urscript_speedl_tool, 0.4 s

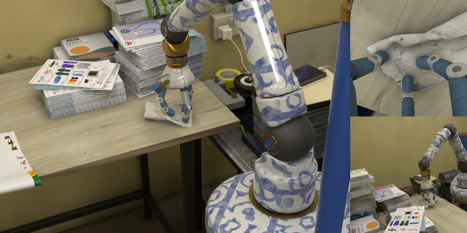R -20 874 1385, 2 100 -3, -39 4 92, 38, tips 0 -40 146, 19 10 145, -18 9 146. Camera 1648, -2 54 84, 100 4 0

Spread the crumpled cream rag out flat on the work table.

speedl(in_tool([0.004, -0.001, -0.078, 0.00, 0.00, 0.00]), a=5)
rq_move(100)
set_thumb([0.000, -0.020, 0.000])
set_index([0.066, 0.039, -0.003])
set_middle([-0.064, 0.038, -0.003])
